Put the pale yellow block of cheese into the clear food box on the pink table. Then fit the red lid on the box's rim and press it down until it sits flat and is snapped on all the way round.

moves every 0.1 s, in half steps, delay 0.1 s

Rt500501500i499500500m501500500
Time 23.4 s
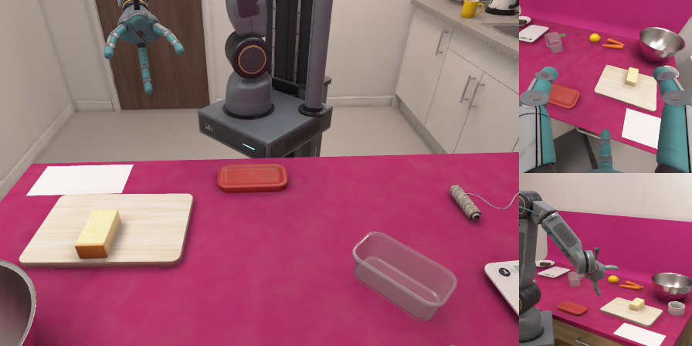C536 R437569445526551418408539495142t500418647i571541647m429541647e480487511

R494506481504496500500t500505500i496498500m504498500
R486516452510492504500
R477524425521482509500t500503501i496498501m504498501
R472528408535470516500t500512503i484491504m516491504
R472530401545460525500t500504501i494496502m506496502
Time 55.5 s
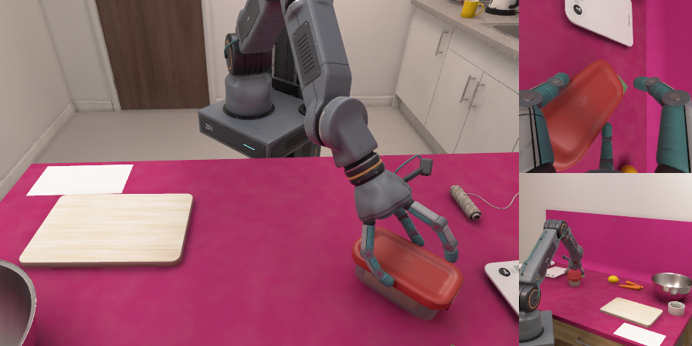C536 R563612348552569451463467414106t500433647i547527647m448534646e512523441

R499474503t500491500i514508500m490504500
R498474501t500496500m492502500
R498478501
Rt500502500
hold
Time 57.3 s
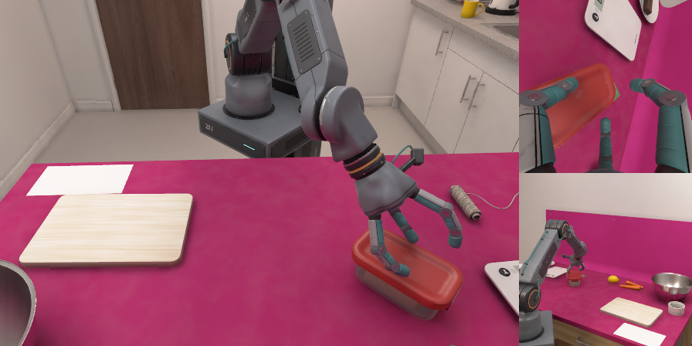C536 R563607348558572461496454411081t500450647i541524647m459524646e509524439

R498494501484456520500t500504500i496497500m505498500
R498494501484454520500t500515498i488493497m512493497
R498496501484454520500t500499500i509505501m492505501
R498498501486456519500
R500498500487456521500
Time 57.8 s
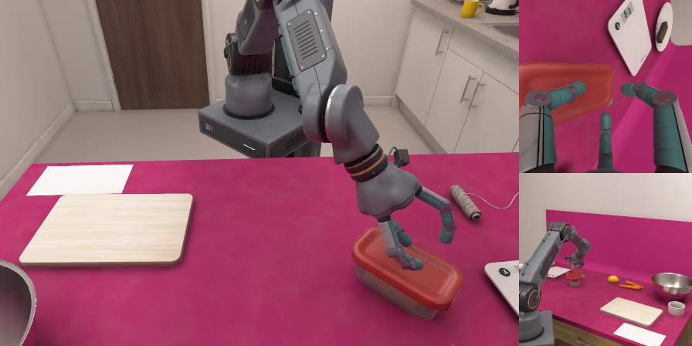C536 R563607348559576472531447421064t500457646i533519646m467519645e509528436

R501500502487456521500
R501502502485456521500i501501500
R501500502485456521500
R500502500488458522500
R500500500488458522500
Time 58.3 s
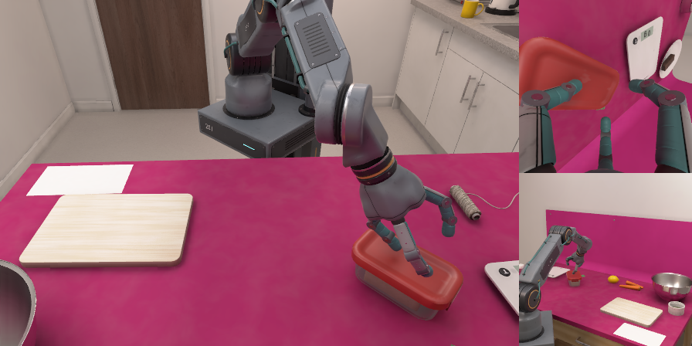C536 R563608349554582482561447441077t500453646i540523646m460523646e511533433

R500502500488458522500
R501502502488460522500
R501502502488460524500
R501504502488460524500
R501504502488462524500
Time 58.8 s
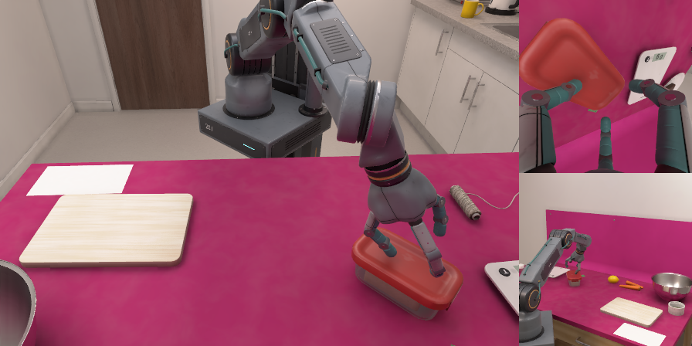C536 R563609349544589489583455467077t500453646i540524646m460523646e514539430

R501506502490462524500
R501506502491464525500
R502508504491464525500
R502508504491466525500
R501508502493468525500
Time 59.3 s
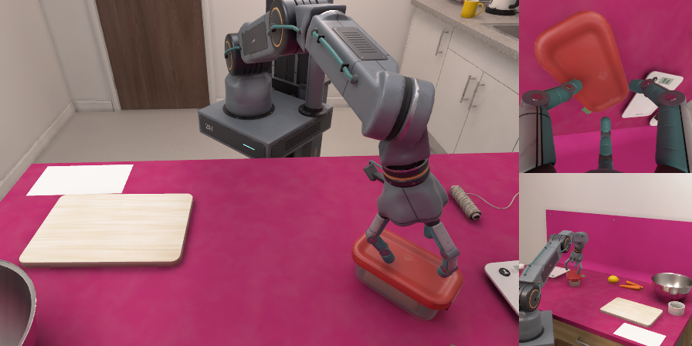C536 R563611349530595492595469494077t500453646i540524646m460523646e519546428

R501508502493468525500
R501510502493470525500
R502510504493470525500
R502508504493472525500
R502506504494476522500
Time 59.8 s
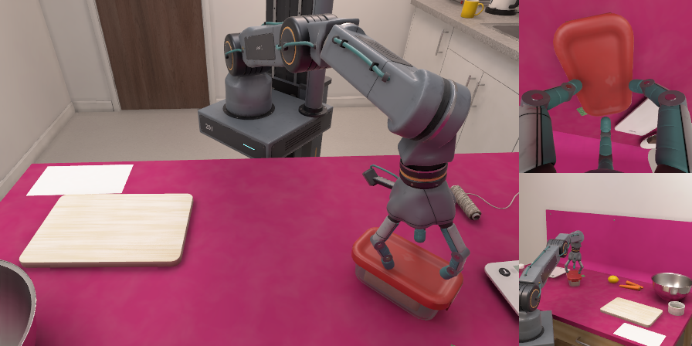C536 R563613349515599492598486517077t500453646i540524646m460523646e525554427

R500502504495482519500
R500500504497486514500
R500500504498490510500
R499506503
R499514503
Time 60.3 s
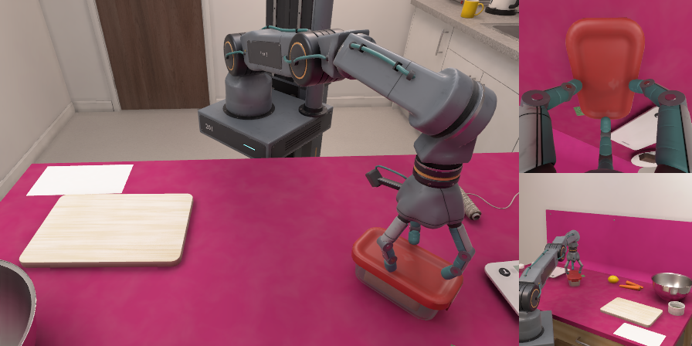C536 R563614349505599491596498529077t500453646i540524646m460523646e528559427

R499522503
R498530501
R497536499
R499540498i503500502
R498542496i504500503
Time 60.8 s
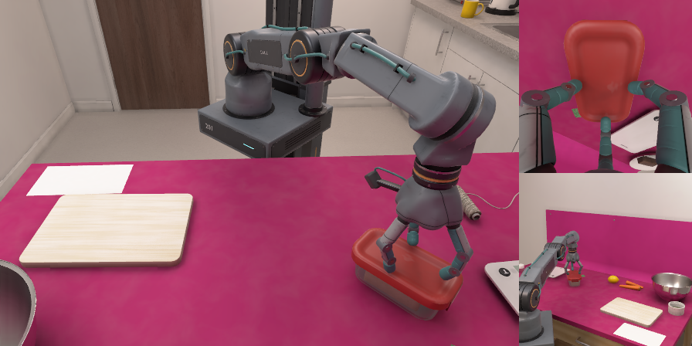C536 R563615350505599491595498530075t500453646i537523644m460523646e528557427

R500544494t500500501i506500504
R500544494i507500505
Ri509500505
Ri510500506
R501542491t500501501i512501506
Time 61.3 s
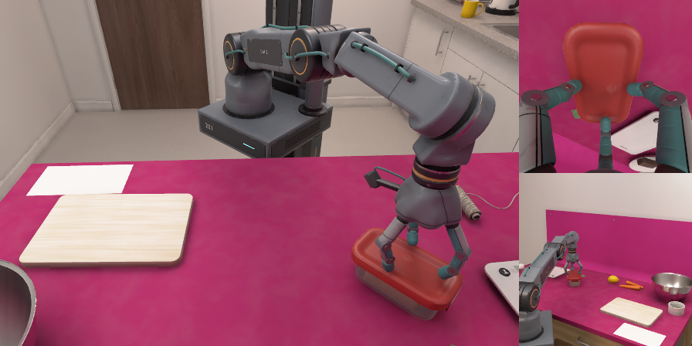C536 R563615351504600491595499530074t500453646i535523644m460523646e529557428

R500530489i513501506
R500514489t500501501i515501506
R500492489i517502505
R500474489t500501501i518502505
R499472492t500500499i518502503
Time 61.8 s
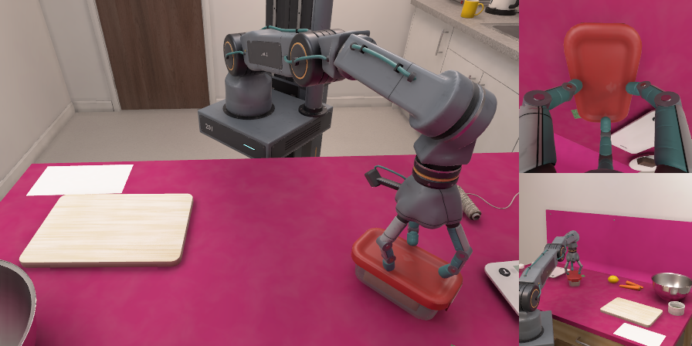C536 R563614350504600492596498529077t500454647i541523649m460523646e528560427

Rt500500499i513502500
R499484498i496500498
Ri490500497
Ri490499497
Ri494500498
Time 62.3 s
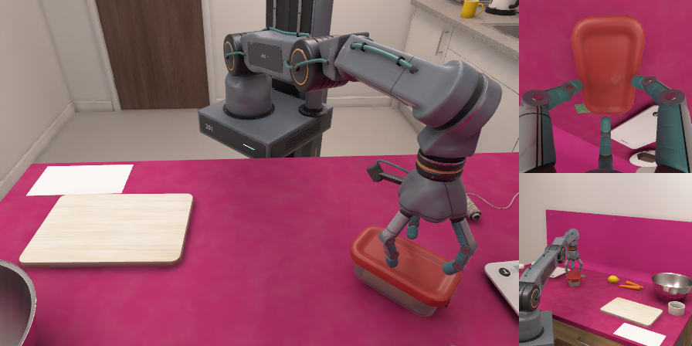C536 R563611349504599490596499530078t500454646i543523647m460523646e529561426

hold
R499500503i499500500
R498500505500498500500
R499506509
R498512512500496500500
R499520509
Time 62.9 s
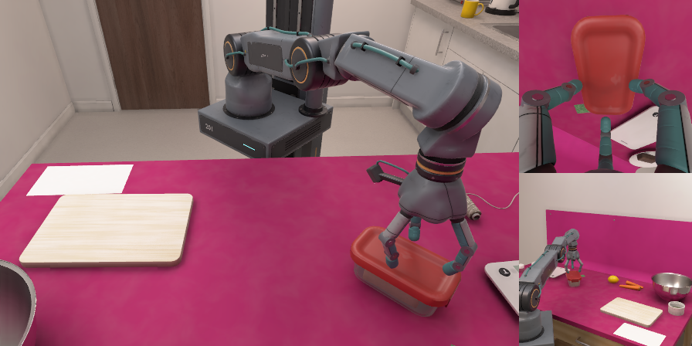C536 R563612349504599491595499530077t500454646i540523647m460523646e528557428

R499524507
R499528503
R499530503
R497538499
R498546496i502501502
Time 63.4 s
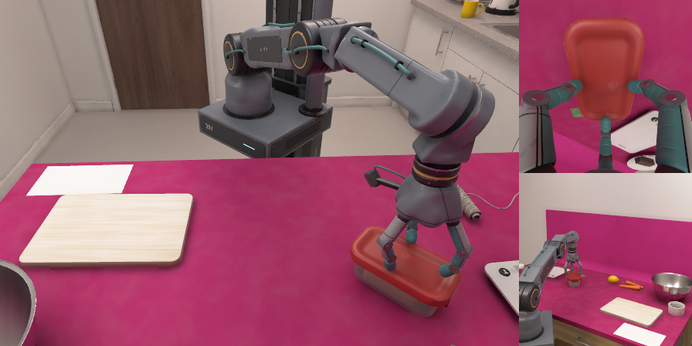C536 R563615351505599491595498531075t500454646i538522644m460523646e528554428

R498550494i504502503
R498554494i505501504
R500554494498500501500t500499501i506502505
Ri507501506
Rt500499502i509502507
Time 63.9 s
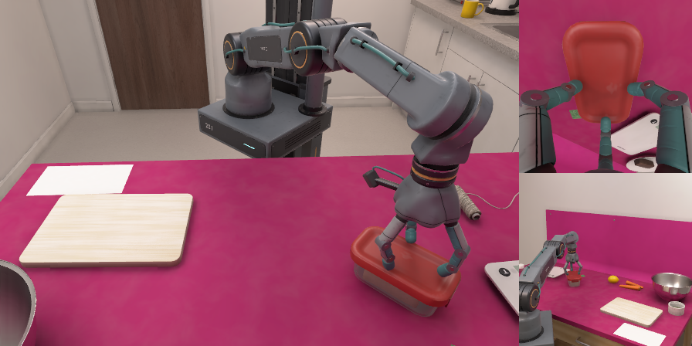C536 R563616352504600491595499532074t500454646i536523643m460523646e528555428

Ri510502507
R498546490i512502507
R498530490i513503507
R499508487t500499501i515503507
R499482487i517504506
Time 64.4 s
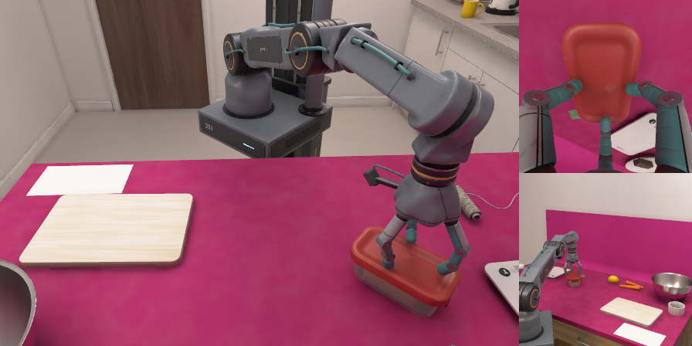C536 R563615352505600493595498532073t500453647i534522646m460523646e528555428

R499472487
R500476494t500500499i517503502
Rt500501499i508502499
Ri494499497
Ri490498497
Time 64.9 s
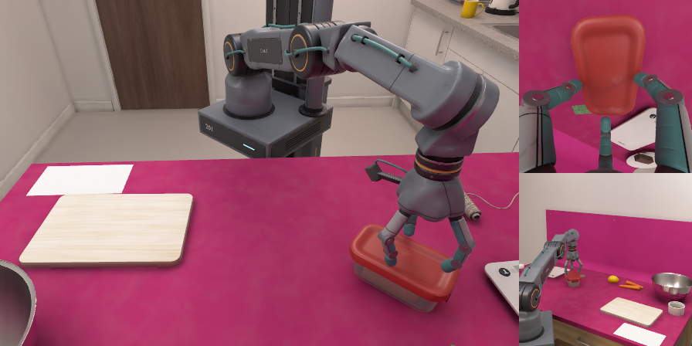C536 R563612350504599491595499532083t500453647i550525649m460523646e528555428

Ri491498497
Rt500491500i503503498m492504500
R498496501497500499500t500479500i516510499m482510500
R500496500497500497500t500476500i520512500m479512500
R501496502494498492500t500482500
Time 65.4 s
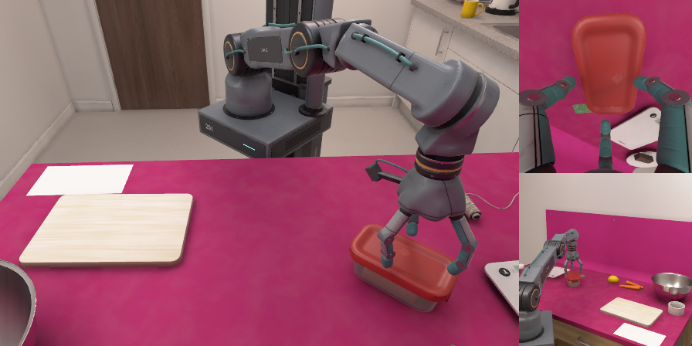C536 R563611350505599490595499532112t500435647i555532647m445532647e528553429

R503498501493496488500
R503496501492496486500
R503496501489496485500
R504496500489498485500t500501500
R504498500489498485500
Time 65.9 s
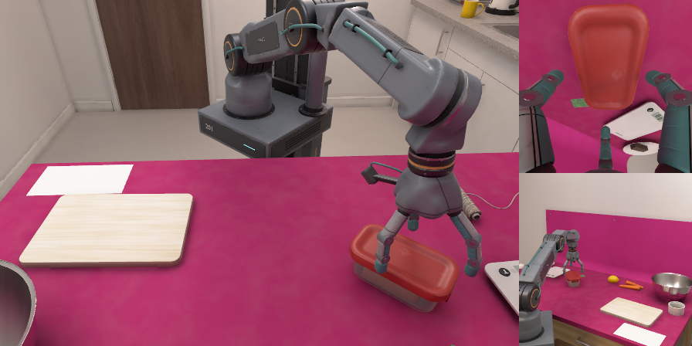C536 R564611350514598484593492535128t500427647i562536647m438536646e525542432

R504498500491496484500
R504500500489496485500
R503498501489496485500
R503500503489498485500
R503498501493498488500
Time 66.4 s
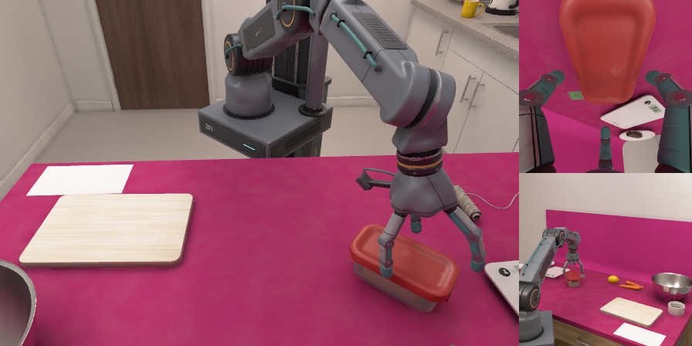C536 R566611349525594478591484538128t500427647i562536647m438536646e522535435

R501500502494498492500
R500508500
R498516501
R499524503
R499524503
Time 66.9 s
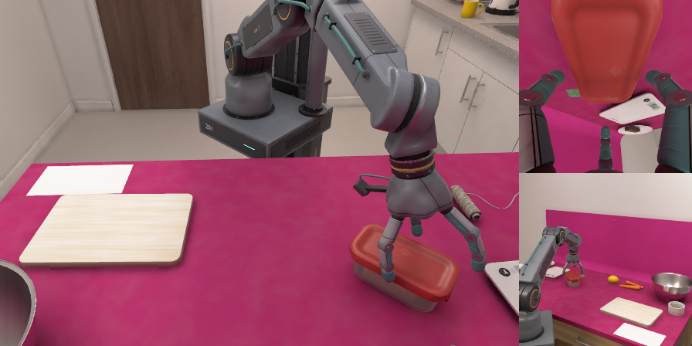C536 R566613349529593476590482539128t500427647i562536647m438536646e521534435

R499518503
R498512501
hold
hold
R499500503
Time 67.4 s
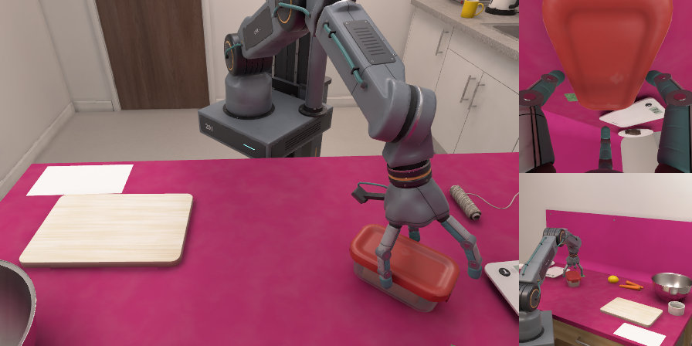C536 R566616349529593476590482539128t500427647i562536647m438536646e521535435

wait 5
R499496503
hold
hold
hold
Rt500506500i495497500m506497500
Rt500512500i490494500m511494500
Rt500511500i490494500
